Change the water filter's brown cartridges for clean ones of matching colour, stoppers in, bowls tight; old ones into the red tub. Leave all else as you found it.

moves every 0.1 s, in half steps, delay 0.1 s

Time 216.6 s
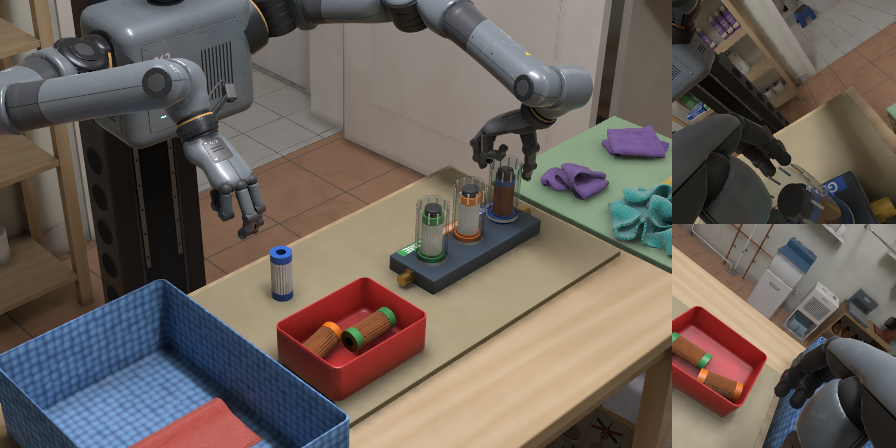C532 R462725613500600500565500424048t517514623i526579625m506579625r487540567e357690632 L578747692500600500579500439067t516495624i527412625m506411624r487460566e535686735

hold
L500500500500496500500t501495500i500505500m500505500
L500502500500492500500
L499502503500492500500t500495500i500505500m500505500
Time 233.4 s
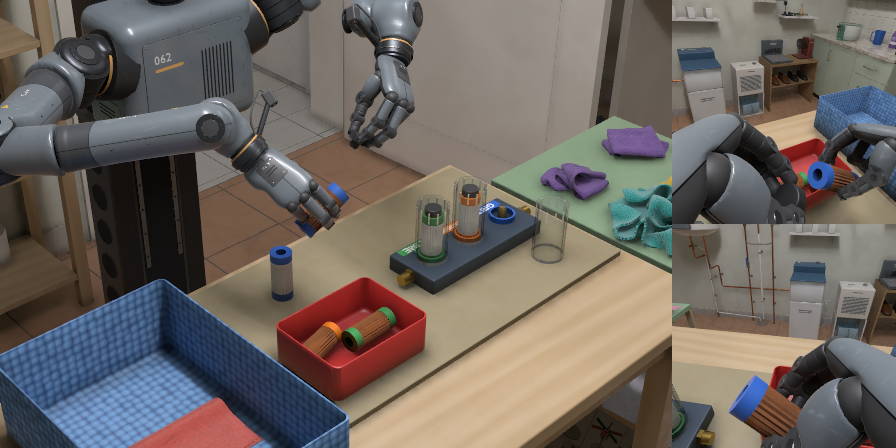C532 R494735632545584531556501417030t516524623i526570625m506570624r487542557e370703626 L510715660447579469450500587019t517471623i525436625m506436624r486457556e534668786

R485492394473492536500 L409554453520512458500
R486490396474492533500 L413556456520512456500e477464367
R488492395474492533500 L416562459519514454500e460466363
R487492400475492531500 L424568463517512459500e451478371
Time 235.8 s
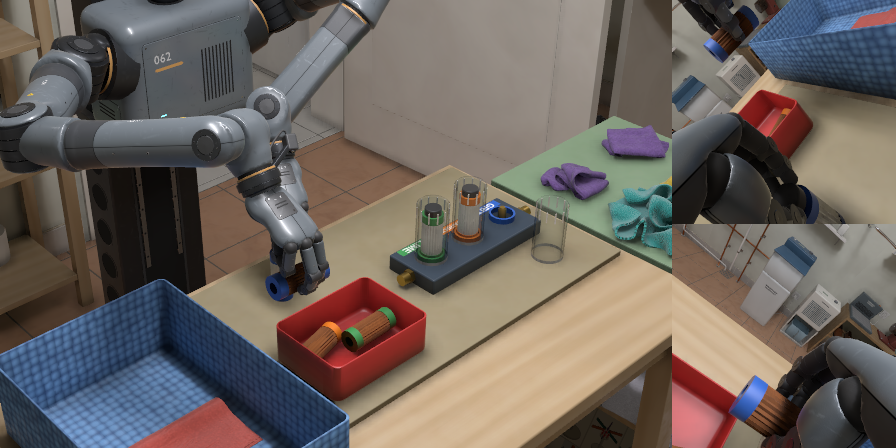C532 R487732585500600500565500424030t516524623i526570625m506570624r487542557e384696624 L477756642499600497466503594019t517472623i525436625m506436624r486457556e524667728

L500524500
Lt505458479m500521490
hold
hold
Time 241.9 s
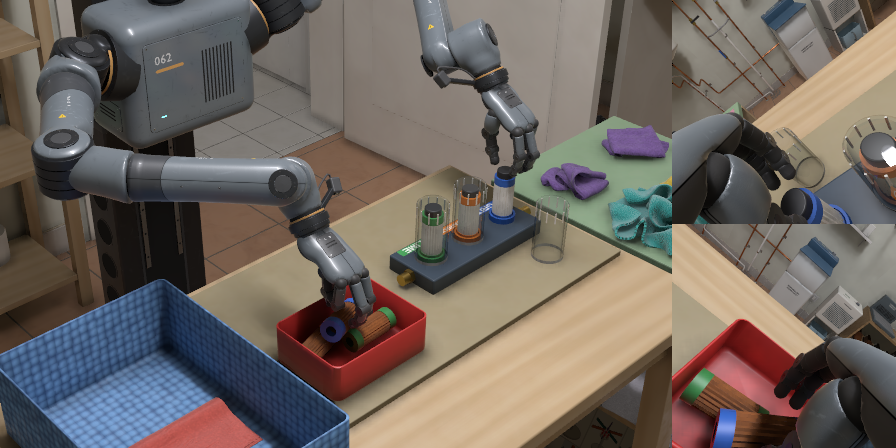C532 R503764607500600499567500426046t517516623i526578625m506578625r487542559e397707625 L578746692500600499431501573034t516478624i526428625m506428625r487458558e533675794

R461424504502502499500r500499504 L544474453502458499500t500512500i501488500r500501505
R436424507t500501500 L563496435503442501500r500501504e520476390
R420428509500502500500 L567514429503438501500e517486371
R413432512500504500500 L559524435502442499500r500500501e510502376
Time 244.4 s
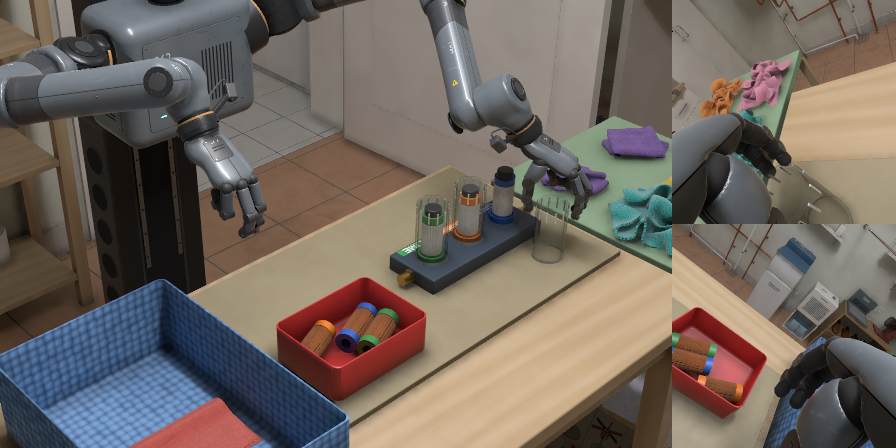C532 R463725613500600500564500424049t517514624i526579625m506579625r487540566e357687632 L596757673500600500402500520066t517494624i527412625m506412624r487460567e540678758

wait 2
L500500500t500495500i500504500m500505500
L503502501
Li500504500m500505500
L500502500t500496500i500504500m500505500
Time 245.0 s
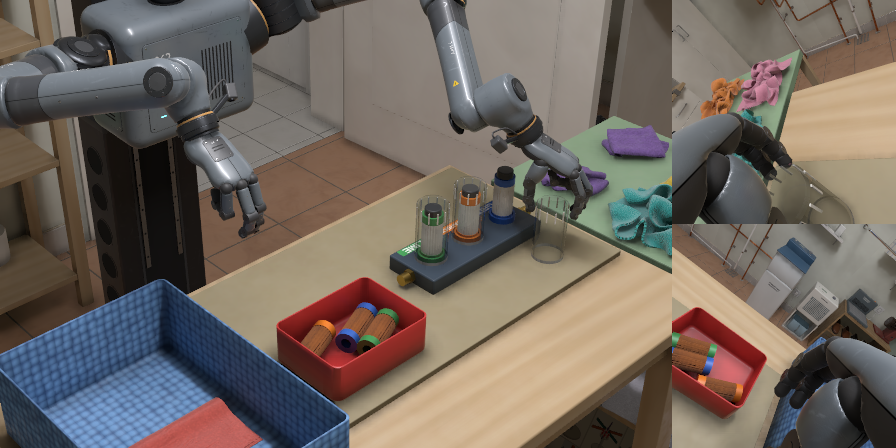C532 R463725613500600500564500424049t517514624i526579625m506579625r487540566e357687632 L597757673500600500402500519058t517490624i527416625m506416624r487460567e540678758

Lt500496500i500505500m500505500
Lt500496500i500505500m500505500
Lt500501500i500501500m500499500
Lt501491499i500504499m500504499r500500499
Lt501480497i499508499m500508498r500500497
L500496500t502472495i499512498m500513497
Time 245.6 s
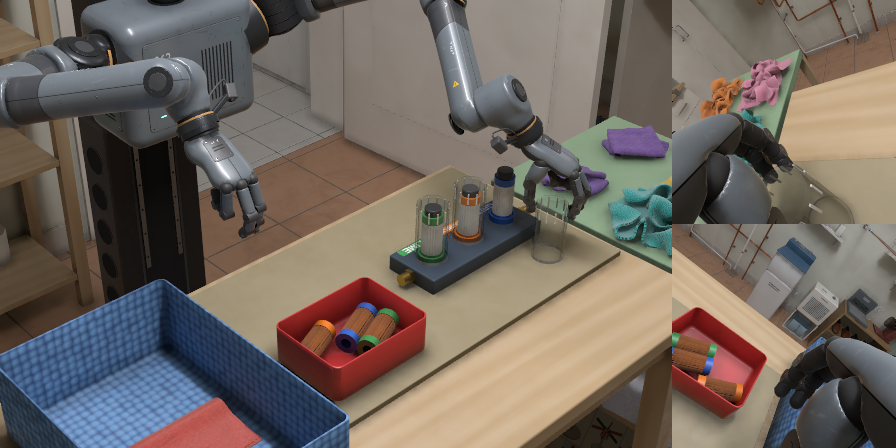C532 R463725613500600500564500424049t517514624i526579625m506579625r487540566e357687632 L597758673500600500402500520054t517490624i527420625m506419624r487460567e540678758

L500482500t502474496r500500497
L500464500500496500500t502473495i499515498m500515497r500500497e494482502
L498436501500482500500r500500497e490472495
L497412503500462500500r500500497e484466487
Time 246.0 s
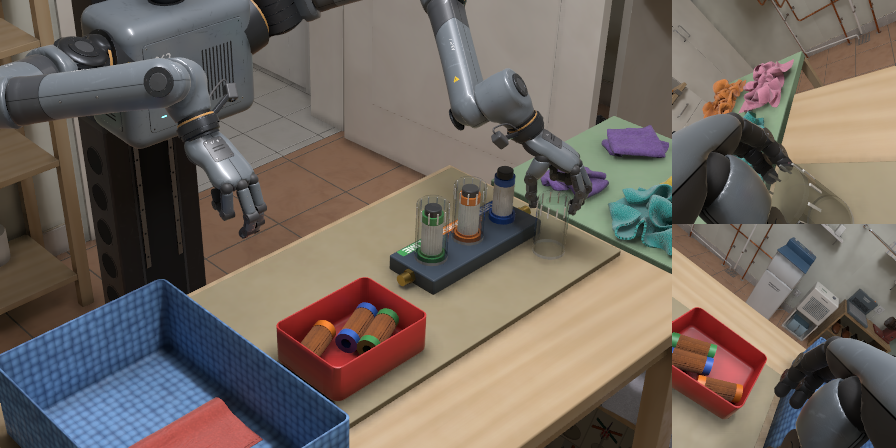C532 R463725613500600500564500424049t517514624i526579625m506579625r487540566e357687632 L597754673500600500402500518050t516486624i527420624m506420624r487460563e539676758

L491400510500440500500e481464473
L483400517500422500500t503473495r500499497e476464460
L472404528502414499500e475466458
L461412538503412501500e476470464
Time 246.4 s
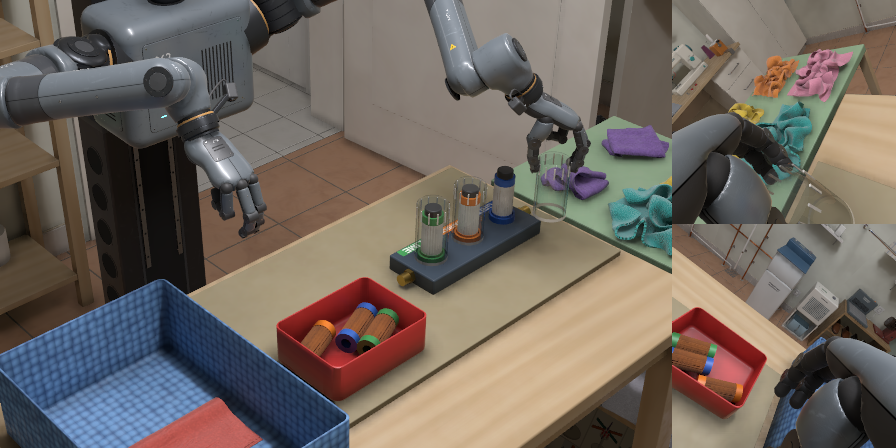C532 R463725613500600500564500424049t517514624i526579625m506579625r487540566e357687632 L596736675500600499401500485050t516487624i526421624m506421624r487459560e535669753

L449426552503412501500r500499498e479472478
L444446560502414499500e484476491
L447478557502424499500e492486501
L456514547503440501500e500498504
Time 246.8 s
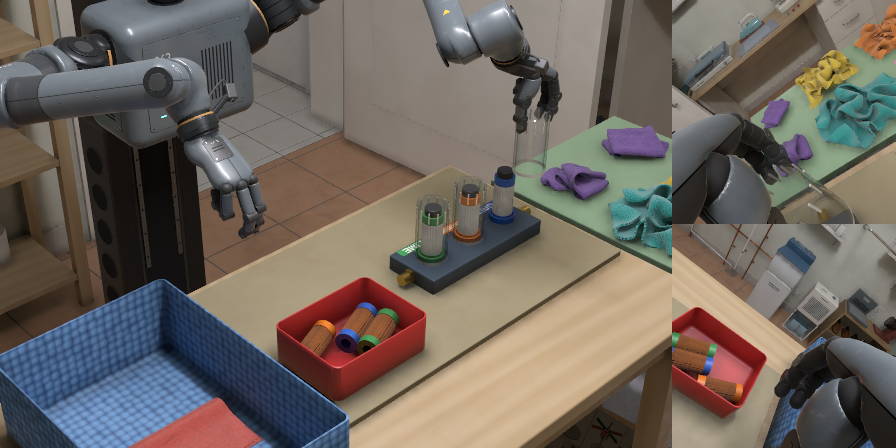C532 R462725613500600500564500424049t517514624i526579625m506579625r487540566e357687632 L585718685501600499437500422050t516487624i526421624m506421624r487458557e531662749

L473554530503460501500e506512500
L491586514503478501500e512526491
L497600503501492502500e513530489
L498594501e513530489
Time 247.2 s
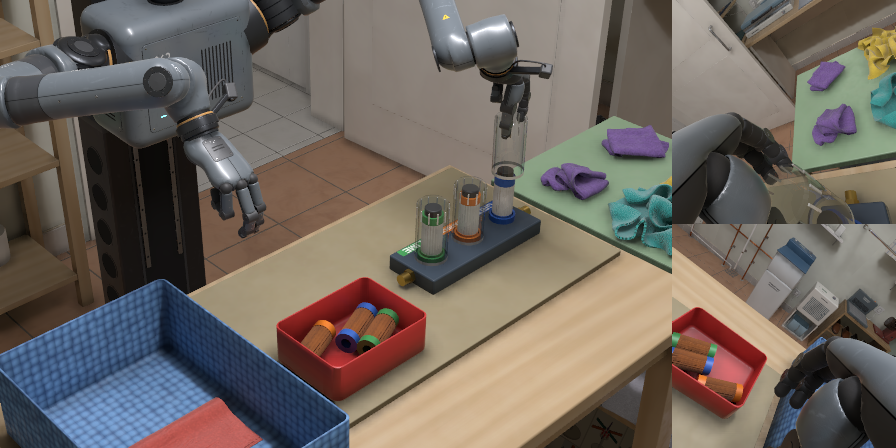C532 R462725613500600500564500424049t517514624i526579625m506579625r487540566e357687632 L578728692501600500465500406050t516487624i526421624m506421624r486458556e532664749

L498568501e509522490
L499540503
L498516501
hold
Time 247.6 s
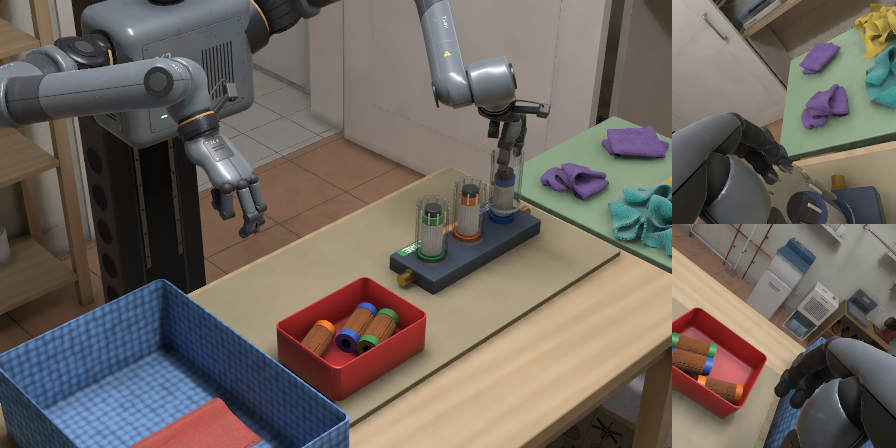C532 R463725613500600500564500424049t517514624i526579625m506579625r487540566e357687632 L578743692500600500466500406050t516487624i526421624m506421624r486458556e534669747

hold
hold
L503506501499500503500
L503514501500500504500
L500518500
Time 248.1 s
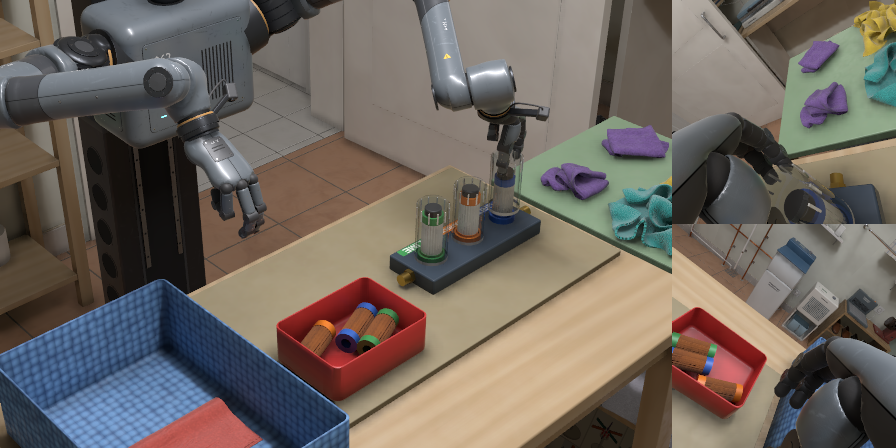C532 R462725613500600500564500424049t517514624i526579625m506579625r487540566e357687632 L578745692500600500466499406050t516487624i526421624m506421624r486458556e534670747

L500516500
L500510500
hold
hold
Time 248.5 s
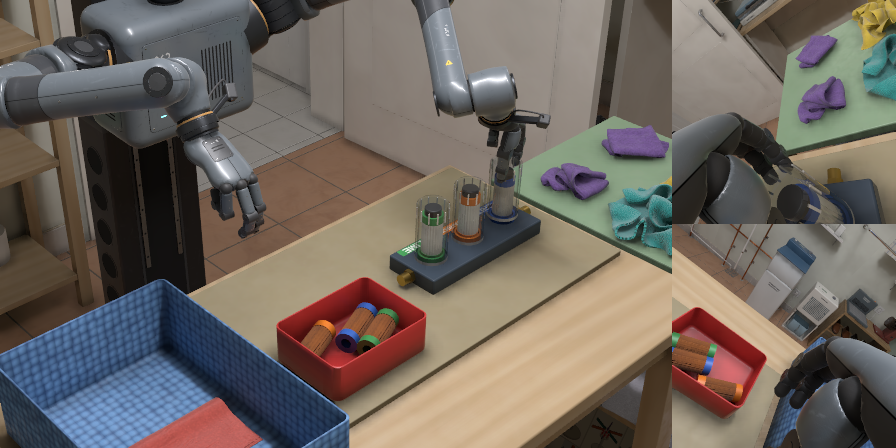C532 R462725613500600500564500424049t517514624i526579625m506579625r487540566e357687632 L578748692498600500466499406050t516487624i526421624m506421624r486458556e535671747

Lt504472495r500499500
L503504501500502500500
L503504501500520500500t504474495i499512498m500513497
L502504499499544498500t504475495m500512497
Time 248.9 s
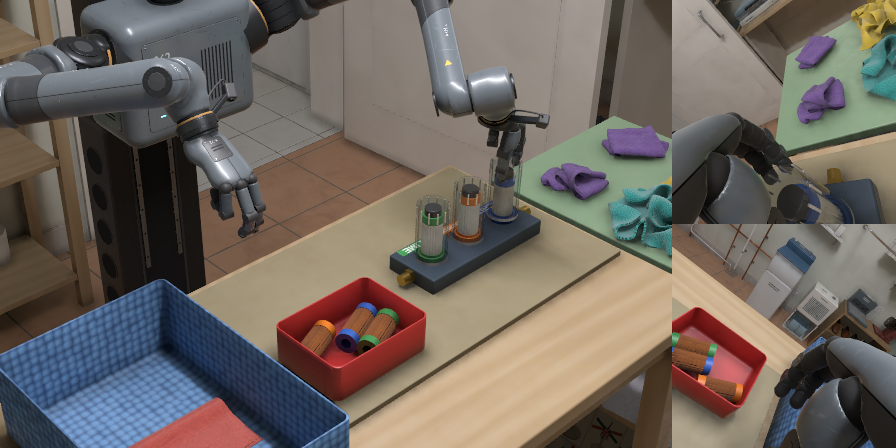C532 R462725613500600500564500424049t517514624i526579625m506579625r487540566e357687632 L578748692499600500463499407050t516487624i526421624m506421624r486457556e535671747

L503504501499570498500t504476496i499511499
L503504501499590498500e505480573
L502504499500600500500t503476496m500511498
L500504500498604501500e509512602
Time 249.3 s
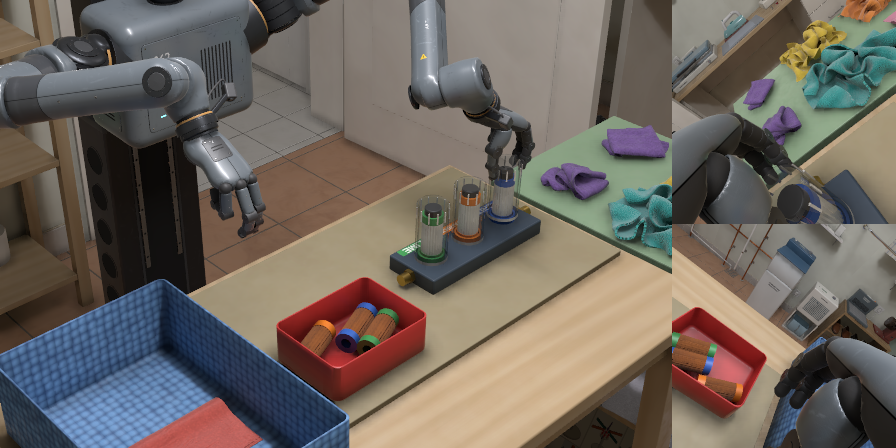C532 R462725613501600500564500424049t517514624i526579625m506579625r487540566e357687632 L578748692500600500420500441050t517487624i526421625m506421624r486457556e536668757

L500504500498604501500
L500502500500602500500
L497504499500602500500t501477496
L497502499498602501500
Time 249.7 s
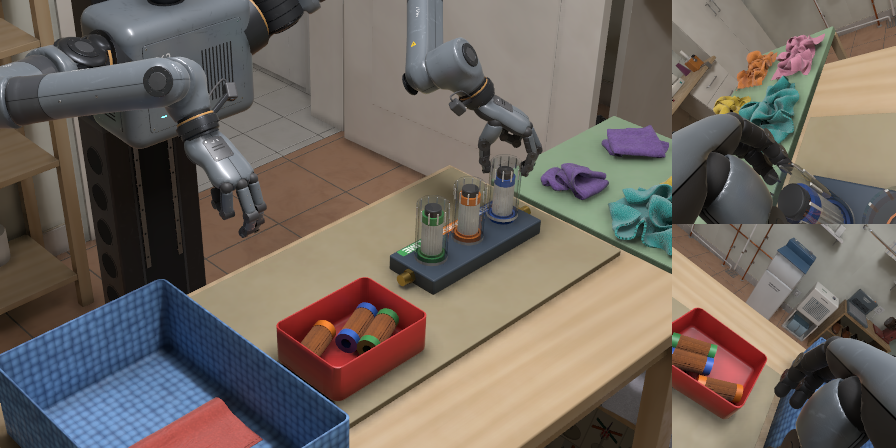C532 R463725614500600500564500424049t517514624i526579625m506579625r487540566e357687632 L578748692500600501401500514050t518487624i526421625m506421624r486457556e536671779

L498502501498600501500
L498502501500594500500
L498502501500584500500
L498502501498574501500
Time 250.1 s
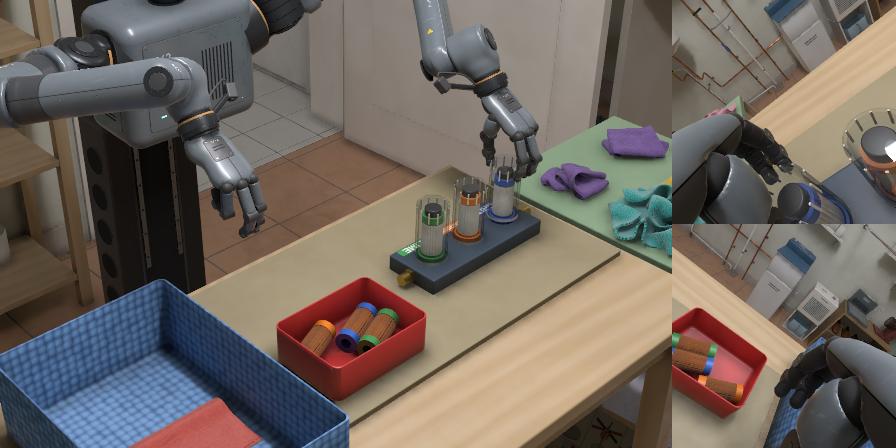C532 R463725613500600500564500424049t517514624i526579625m506579625r487540566e357687632 L578748692500600501429500570050t517487624i526421625m506421625r486457556e534676793

L499502503501568502500
L499502503502568499500
L499504503500570500500e514518482
L498502501501572502500e520530475
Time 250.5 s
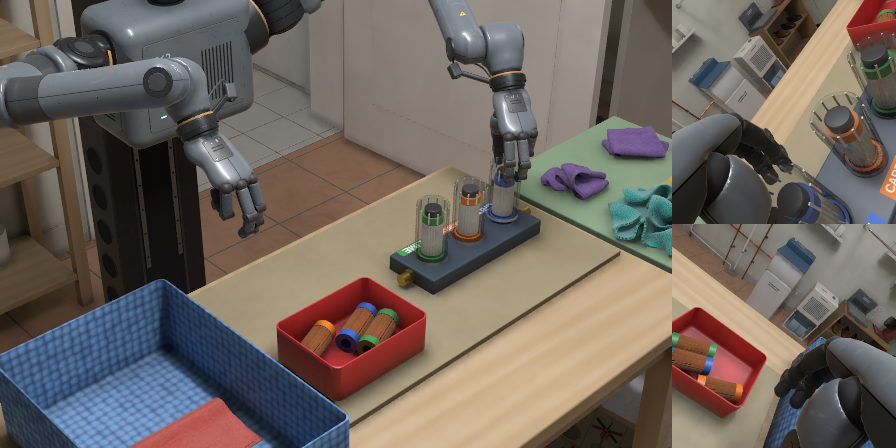C532 R462725613500600500564500423049t517514624i526579625m506579625r487540566e357687633 L578748692501600500475500597050t517487623i527421625m506421625r486457556e534676793

L499504503503582501500e525536460
L499504503500594500500
L499504503501600502500
L499504503503602501500
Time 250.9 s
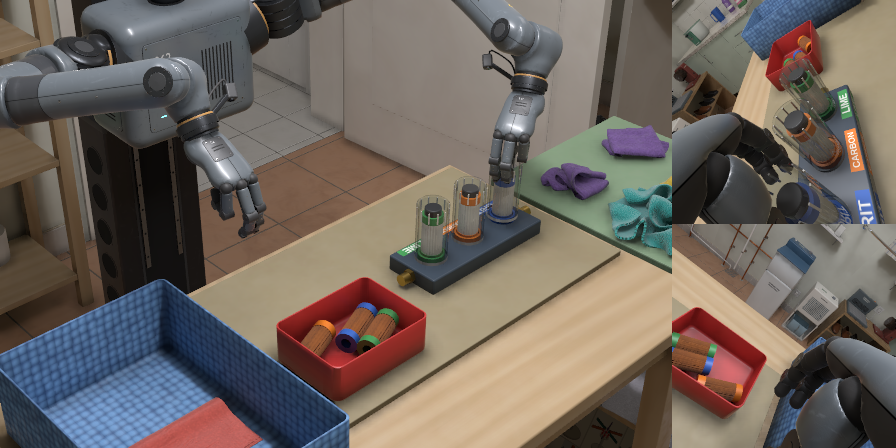C532 R462725613500600500564500423049t517514624i526579625m506579625r487540566e357687633 L578748692501600499545500589050t517487623i527421625m506421625r486457556e539683784

L499504503502602499500
L501504502502602499500e505524389
L501502502502602499500
L501500502504600499500e483514393
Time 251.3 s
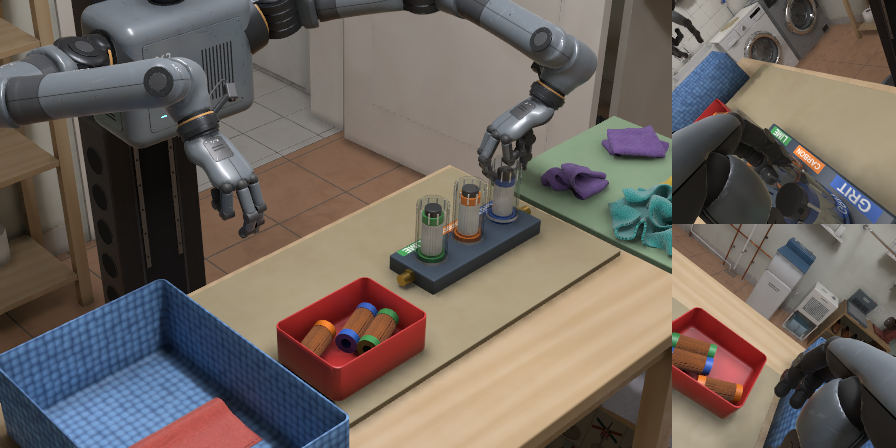C532 R463725613500600500564500424049t517514624i526579625m506579625r487540566e357687632 L578748692500600499594501533050t516487623i526421625m506421625r486457556e543690763

L501498502504588499500
L501496502503574497500e482502436
L499496503501568497500e479480446
L500494504501564497500e476462449
